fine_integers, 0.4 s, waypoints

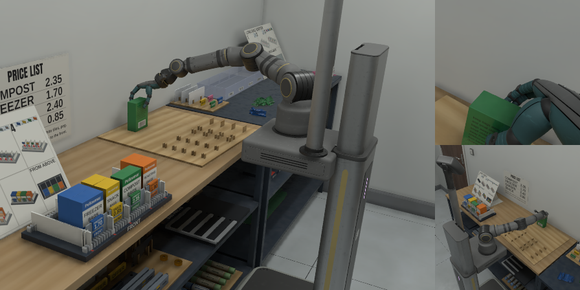R 713 -4 115, 13 45 -88, 99 -5 12, 51, tips 13 8 105, 18 71 105, 3 71 105. Base. Camera -448 1712 757, 39 -84 -36, -89 -44 6
71255,-442,11547,-20212,-19901,-6197,5057,1252,799,10451,1796,7099,10496,348,7132,10502,0,0,0

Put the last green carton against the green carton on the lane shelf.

71254,-434,11557,-20207,-19897,-6203,3494,1261,1611,10455,1794,6201,10498,351,6318,10507,-3,-24,0
